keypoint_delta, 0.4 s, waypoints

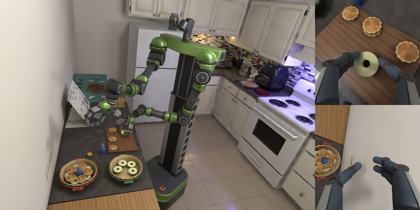R -285 635 903, -59 48 -64, -37 -87 -31, 26, tips 0 -22 145, 12 21 147, -12 21 146. L -148 1008 1350, -32 82 -47, -73 10 67, 46, tips 0 32 145, 12 -26 145, -12 -36 147. Camera 1916, 6 47 88, 99 -13 0

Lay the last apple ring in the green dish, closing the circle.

R500500500502503501499496498t500499500i500501500m500500500 L509468358528499470518501505t500493499i500500500m500512498
